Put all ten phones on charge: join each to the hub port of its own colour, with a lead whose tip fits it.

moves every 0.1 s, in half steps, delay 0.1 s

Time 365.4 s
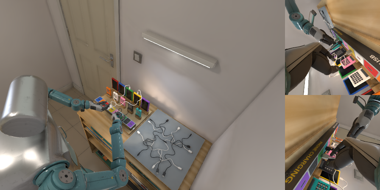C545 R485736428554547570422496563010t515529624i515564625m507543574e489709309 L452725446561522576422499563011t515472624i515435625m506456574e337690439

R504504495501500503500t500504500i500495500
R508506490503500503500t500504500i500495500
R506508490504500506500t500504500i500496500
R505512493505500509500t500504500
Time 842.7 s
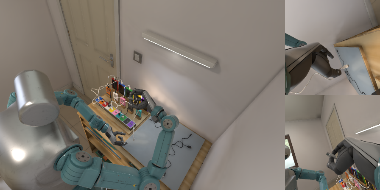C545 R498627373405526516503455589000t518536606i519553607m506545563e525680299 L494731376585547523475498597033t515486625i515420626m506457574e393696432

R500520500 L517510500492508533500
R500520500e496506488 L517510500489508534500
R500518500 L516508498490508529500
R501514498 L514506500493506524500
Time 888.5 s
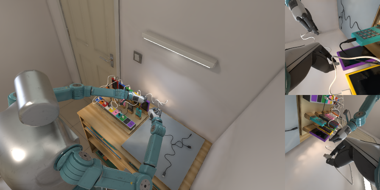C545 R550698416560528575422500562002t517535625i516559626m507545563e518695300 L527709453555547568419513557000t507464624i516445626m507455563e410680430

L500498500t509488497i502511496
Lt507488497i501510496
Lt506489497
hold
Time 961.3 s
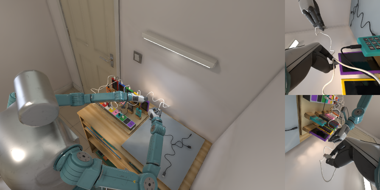C545 R550698417560528575422500563003t517534625i516559625m507545563e523686298 L528710453558550565418535546000t507460622i516442626m507455563e410691422

L492512504512502493500t510481493
Rt502526490 L493512503512502493500
L495512504513502492500
L496512502510502492500t509481493i504524489
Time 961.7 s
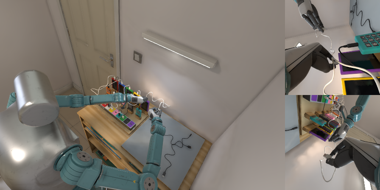C545 R550698417560528575422500563003t517534625i516558625m507545563e523686298 L527710452562540568422535551000t508460623i516442626m507455563e408696420

L495512504506500495500
hold
hold
L498510503501500503500
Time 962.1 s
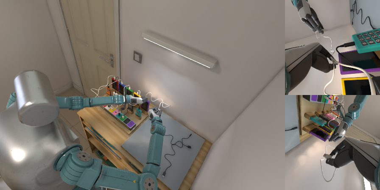C545 R550698417560528575422500563003t517534625i516558625m507545563e523686298 L527710452564534569424537553000t508461623i516442626m507455563e408697419

hold
L497510505
hold
hold
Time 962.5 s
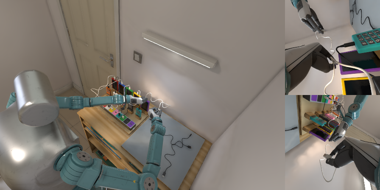C545 R550698417560528575422500563003t517534625i516558625m507545563e523686298 L527710452564534569424536554000t508461623i516442626m507455563e408697419

L498508506492506502500
L496508509486512503500
L493510510493510500500
Rt501526490 L493512507502502497500
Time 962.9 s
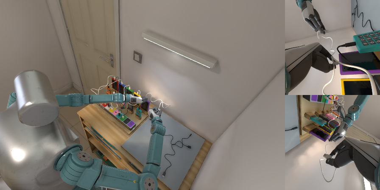C545 R550698417560528575422500563003t517534625i516558625m507545563e523686298 L527710453568537563427539556000t508461623i516442626m507455563e407694423

L497514505503492499500
L499514504498486506500
L499512504497488508500
hold
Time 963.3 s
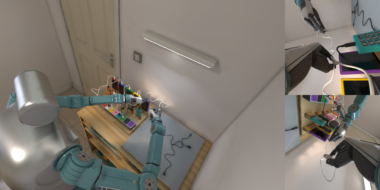C545 R550698417560528575422500563003t516534625i516558625m507545563e523686298 L527710452565537566424539553000t508461623i516442626m507455563e407696421

hold
hold
hold
L498512506497504505500
L497512508494508508500
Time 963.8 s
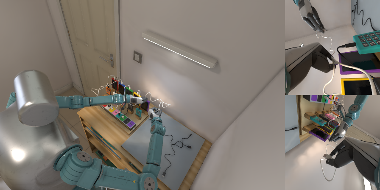C545 R550698417560528575422500563003t516534625i516558625m507545563e523686298 L527710452564537567424538552000t508461623i516442626m507455563e407695421

L498510511493508510500
L496510509492506512500
L496512509493506510500
L496512509496504507500
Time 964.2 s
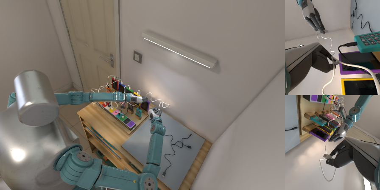C545 R550698417560528575422500563003t516534625i516558625m507545563e523686298 L527710453566543562425536555000t508461623i516442626m507455563e407690426

L496512509497502505500
hold
hold
hold
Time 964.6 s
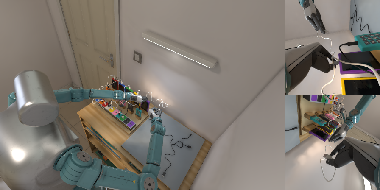C545 R550698417560528575422500563003t516534625i516558625m507545563e523686298 L527710453567545559426536557000t508460623i516442626m507455563e407685429

hold
L496514507501496503500i505526489
Lt510479492
L497514505499500504500
L496516507501504506500
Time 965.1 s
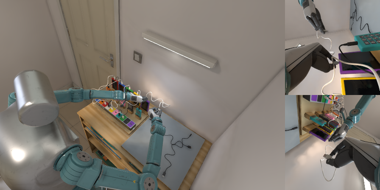C545 R550698417560528575422500563003t516534625i516558625m507545563e523686298 L527710453566545560425536556000t508460623i516441626m507455563e407686428

hold
Rt503527489i505475488 L497516508501496503500
L497516508
hold
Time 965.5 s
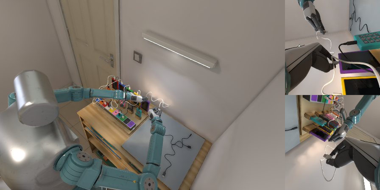C545 R550698417560528575422500563003t516534625i516558625m507545563e523686298 L527710453567545559426535557000t508459623i515440626m507455563e407685429

hold
hold
hold
L497514501500494500500
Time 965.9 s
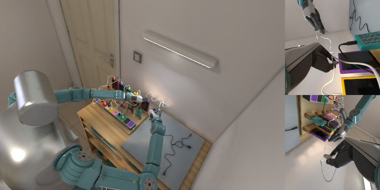C545 R550698417560528575422500563003t516534625i516558625m507545563e523686298 L527710453566545560425535557000t508459623i515440626m507455563e407685429

L497516501502488497500
L498516503503484495500
L497516505502484497500e503540463
L497516505500486500500
